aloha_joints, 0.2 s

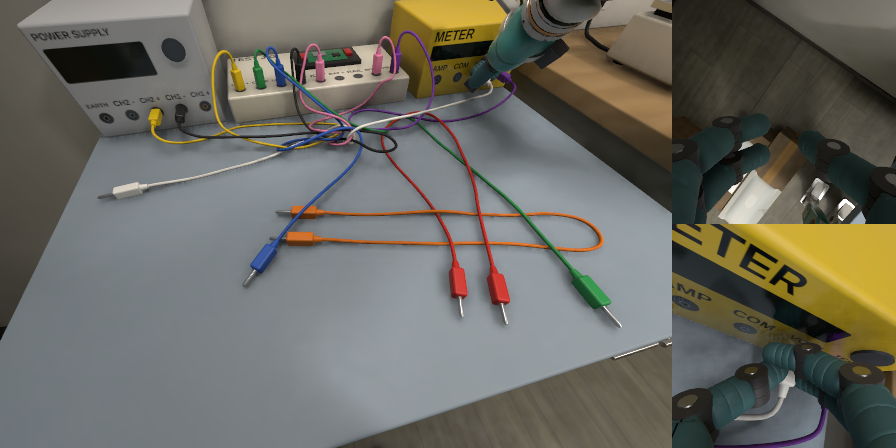R joints 59 69 -75 103 -154 60 -45, 562 -365 40, 66 -24 -72, 26 -82 51, 0, tips 0 -6 143, 12 -5 141, -12 13 148. L joints 111 88 -104 108 -92 83 -18, 448 424 240, 14 31 -94, 53 -82 -19, 18, tips 0 18 146, 12 -18 147, -12 -17 147. Torso joints 485. Base. Head -15 52. Camera 179 -19 234, 59 -15 -79, -25 -97 0
[1.944, 1.539, -1.814, 1.885, -1.597, 1.449, -0.322, 0.15, 0.000, 0.018, 0.146, 0.012, -0.018, 0.147, -0.012, -0.017, 0.147, 1.034, 1.201, -1.306, 1.794, -2.682, 1.040, -0.779, 0.00, 0.000, -0.006, 0.143, 0.012, -0.005, 0.141, -0.012, 0.013, 0.148, 0.485, 0.000, 0.000, 0.000, -0.254, 0.913]

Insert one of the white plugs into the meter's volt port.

[1.944, 1.541, -1.814, 1.887, -1.598, 1.448, -0.322, 0.14, 0.000, 0.018, 0.146, 0.012, -0.018, 0.147, -0.012, -0.017, 0.147, 1.023, 1.213, -1.302, 1.822, -2.702, 1.047, -0.767, 0.00, 0.000, 0.019, 0.127, 0.012, -0.017, 0.133, -0.012, -0.019, 0.130, 0.485, 0.000, 0.000, 0.000, -0.251, 0.912]
